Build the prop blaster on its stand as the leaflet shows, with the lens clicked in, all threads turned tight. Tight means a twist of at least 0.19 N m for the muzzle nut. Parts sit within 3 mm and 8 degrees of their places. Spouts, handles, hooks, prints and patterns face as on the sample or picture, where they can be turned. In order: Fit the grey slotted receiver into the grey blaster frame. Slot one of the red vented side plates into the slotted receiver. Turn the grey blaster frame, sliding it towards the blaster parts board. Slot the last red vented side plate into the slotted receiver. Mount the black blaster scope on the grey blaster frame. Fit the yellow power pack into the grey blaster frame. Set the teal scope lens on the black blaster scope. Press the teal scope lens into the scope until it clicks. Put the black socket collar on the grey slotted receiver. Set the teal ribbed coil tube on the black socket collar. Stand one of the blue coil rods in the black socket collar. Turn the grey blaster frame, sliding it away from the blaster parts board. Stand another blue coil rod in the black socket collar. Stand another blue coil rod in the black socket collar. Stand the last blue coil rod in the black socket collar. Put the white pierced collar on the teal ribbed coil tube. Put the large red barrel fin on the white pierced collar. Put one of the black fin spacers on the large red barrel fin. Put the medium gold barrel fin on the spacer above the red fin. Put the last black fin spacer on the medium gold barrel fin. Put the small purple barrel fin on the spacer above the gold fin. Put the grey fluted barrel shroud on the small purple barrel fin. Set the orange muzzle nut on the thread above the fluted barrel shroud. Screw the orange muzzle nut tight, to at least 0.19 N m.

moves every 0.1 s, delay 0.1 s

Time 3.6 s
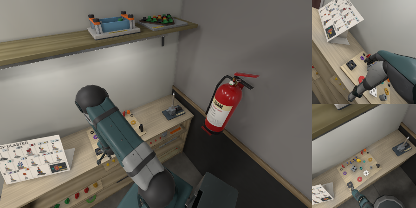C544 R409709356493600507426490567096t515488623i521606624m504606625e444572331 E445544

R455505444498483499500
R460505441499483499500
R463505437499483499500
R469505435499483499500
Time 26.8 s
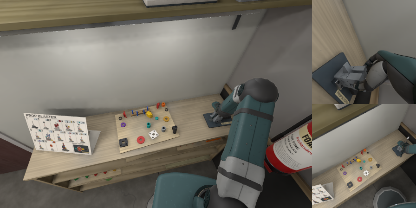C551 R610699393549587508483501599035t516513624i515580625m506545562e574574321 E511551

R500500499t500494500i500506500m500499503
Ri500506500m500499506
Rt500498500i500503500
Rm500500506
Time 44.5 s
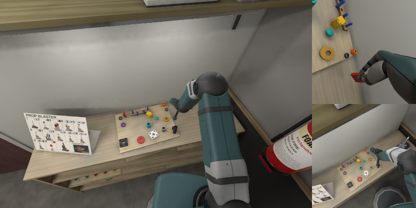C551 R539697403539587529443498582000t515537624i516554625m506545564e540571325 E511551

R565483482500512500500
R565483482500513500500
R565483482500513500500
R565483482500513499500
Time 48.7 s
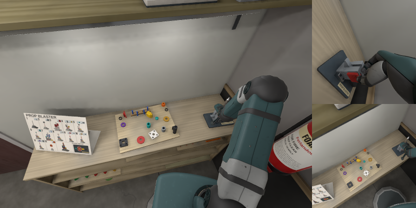C551 R610694385550586510487496599007t515531624i515563625m507544569e575569317 E511551

R494494500500499500500m500500502
R495496500m500500502
Rm500500502
Rm500500502
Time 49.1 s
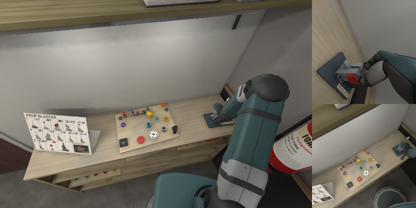C551 R608692385550586511486495599006t515531624i515562625m507543571e574566316 E511551

Rm500500502
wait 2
R506499494500502501500t500488500i500512500
R513499487499504501500
R523501480499507502500
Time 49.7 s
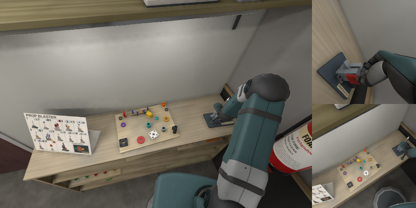C551 R609692384549586511487495599010t515529624i515565625m507543574e574566316 E511551

R532504479499510503500
R538509490499511505500
R539515505499510506500
R538524522499509506500
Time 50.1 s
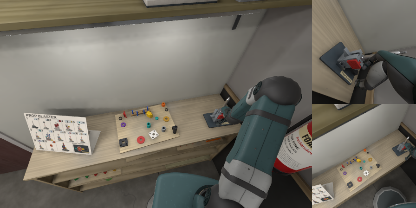C551 R621694377546589503500497600024t515520624i515574625m507543574e580567313 E511551

R536529534499508507500
R529530538499506506500
R520528536500504505500
R511521528500503504500
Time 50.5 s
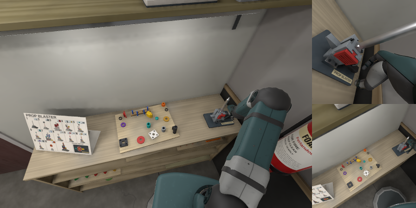C551 R635705389537593496512499599024t515520624i515574625m507543574e587584318 E511551

R505513519
R501506510
hold
hold
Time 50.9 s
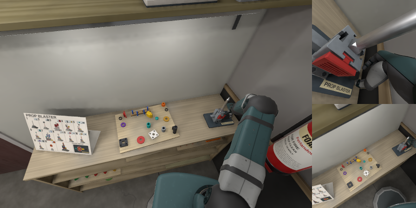C551 R638712397533594495515500599024t515520624i515574625m507543574e589595321 E511551

R500500501500500500500
hold
R500500500
hold
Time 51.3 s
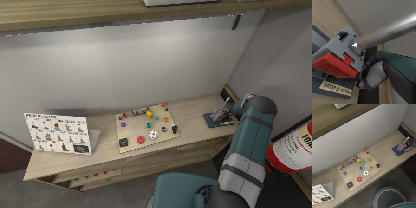C551 R638712397533594495515500599024t515520624i515574625m507543574e589595322 E511551

hold
R500508500
R500516500
R500518500
R500515500
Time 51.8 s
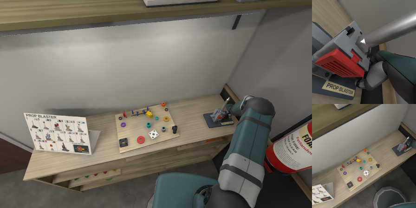C551 R638716397533594495515500599024t515520624i515574625m507543574e589598322 E511551

R500508500
hold
R500500500
hold
Rt500506500i500495500
hold
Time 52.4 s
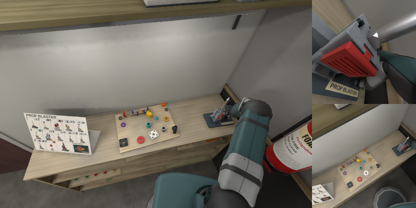C551 R638719397533594495515500599024t515520624i515574625m507543574e589602322 E511551

Ri500495500
Rt500499500i500495500
Rt500499500i500495500
Rt500505499i500495499
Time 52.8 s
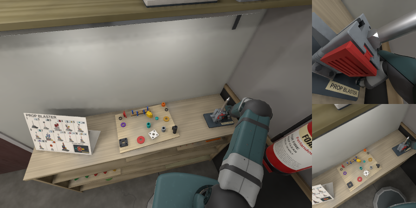C551 R638719397533594495515500599018t515523624i515568626m507543574e589601322 E511551

R500500500t501517496i502485495m500500498
Rt502523494i503479493m500500497
Rm500500497
Rt503522494i503480493m500500497
Rt503525492i503477491m500500497
Rt504528491i504474490m500500497
Rt504531489i505472488m500500497
Rm500500497
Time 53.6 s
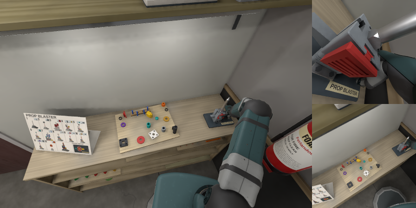C551 R638719397533594495514500599014t514525624i515565625m507543569e589602322 E511551

Rm500500497
R500500500500501501500m500500497
R500500496501505504500
R501500492501509507500t503530489m500501498
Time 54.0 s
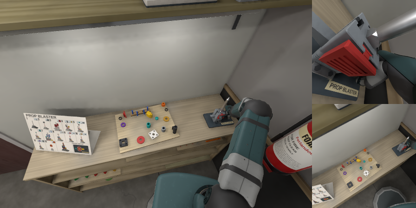C551 R639719397533594495515500599013t515526624i519565625m507543565e589602322 E511551

R502500487502513510500
R503499482502515511500t505526490m500501499
R502499479503516511500
R502499477503517511500
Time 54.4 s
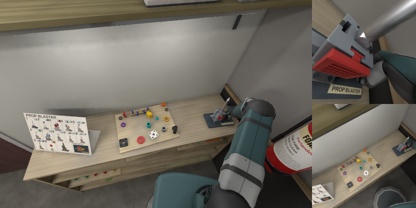C551 R639719394520598494532499595012t514530623i520569626m507544563e591600320 E511551

R501500478504518511500
R500499479505518511500
R498500479505518511500t509524491i500467487
R497499478506518510500
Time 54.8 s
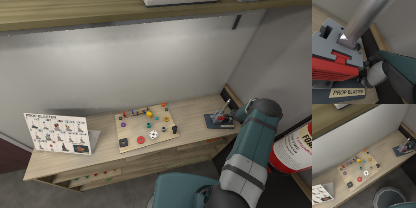C551 R638719387505600499554498584012t512530623i520569626m507545563e593596318 E511551

R496499479506517510500
R495500480507517510500t513525490i502468487
R494500480508518509500
R492500479509518509500t517524491
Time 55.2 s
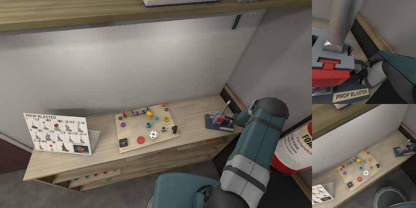C551 R636719381492599510572499569012t508530623i517570626m507545563e594592316 E511551

R492500480510517509500
R492500481511517508500t521526490i505469488
R492501482512517508500
R491501483512516508500
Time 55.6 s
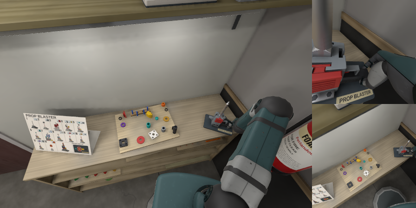C551 R632719375486595527586498551012t505530622i515570626m507545563e594590316 E511551

R491501485511514507500t522523491
R492501488510511505500
R495500491506507504500t523521492i503465486
R498500494
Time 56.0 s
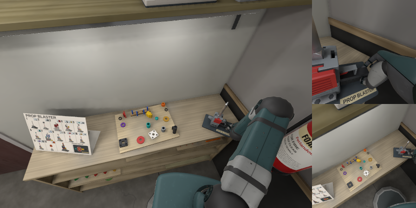C551 R628719372485588544594499535010t506534621i518572626m507545563e594590315 E511551

hold
Rt524522492i504466487
hold
R502499498501502501500t522521492i501462483
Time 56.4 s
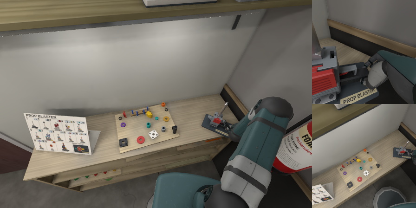C551 R628719371484588546594500533010t507534621i521571626m507545563e595590316 E511551

Ri487463482
Ri491463483
Ri499465485
R498500494t521525491i501467486
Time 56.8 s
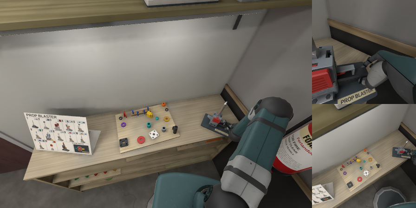C551 R628719371484588546594500533012t509530622i520569626m507545563e595590316 E511551

R492500492501501501500t522527490i503469487
R488501491501501501500
R485501492501500502500i506469489
R483501493500500502500
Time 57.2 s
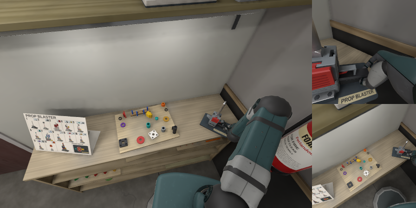C551 R624719371484587547594499534011t506532622i514571626m507545563e593590317 E511551

R482501495501499501500t510523492i505465487
R484498498501499501500
R483498497501499501500t501525490
R481501493500499502500
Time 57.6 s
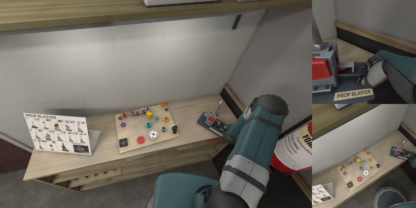C551 R618719370483586547593499536011t509532622i514571626m507545563e591589318 E511551

R480501495500499501500
R481501498500498501500
R480501499500498501500t509523491
R483501499
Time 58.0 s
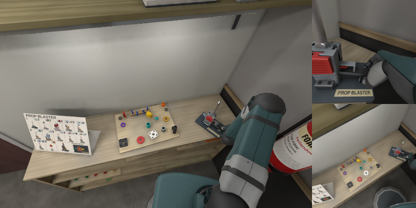C551 R612719369481586548592499538010t509534622i514573626m507545563e588589319 E511551

hold
hold
R494500502
Rt505525490i506467488
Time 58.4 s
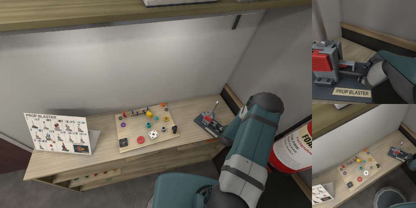C551 R610719368481586548592499539011t512532623i514571626m507545563e588589320 E511551

hold
hold
hold
Rt502514496i503483496
Rt500501500i500501500
